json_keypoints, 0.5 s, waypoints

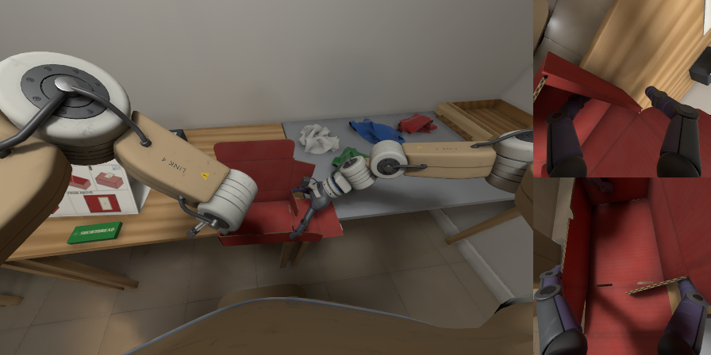R 364 -119 855, 0 69 -73, 98 -14 -13, 126, tips 0 -86 138, 0 83 139. L 384 106 874, 49 22 -84, 63 58 52, 76, tips 0 43 146, 0 -50 146. Base. Head -7 51. Camera 96 -12 1373, 63 -8 -78, -12 -99 0
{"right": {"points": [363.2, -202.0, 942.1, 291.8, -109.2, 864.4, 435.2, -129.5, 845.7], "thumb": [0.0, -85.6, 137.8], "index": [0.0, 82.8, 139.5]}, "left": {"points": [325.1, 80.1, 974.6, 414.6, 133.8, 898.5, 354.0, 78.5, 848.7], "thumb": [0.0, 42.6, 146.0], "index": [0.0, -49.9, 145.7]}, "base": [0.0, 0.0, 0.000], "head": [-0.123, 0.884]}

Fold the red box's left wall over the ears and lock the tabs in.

{"right": {"points": [362.8, -202.3, 940.7, 291.4, -109.6, 862.8, 434.8, -130.2, 843.9], "thumb": [0.0, -69.2, 144.9], "index": [0.0, 54.1, 148.4]}, "left": {"points": [312.6, 82.2, 971.0, 416.1, 94.8, 900.8, 358.5, 85.4, 854.0], "thumb": [0.0, 43.0, 146.0], "index": [0.0, -37.9, 146.6]}, "base": [0.0, 0.1, 0.000]}
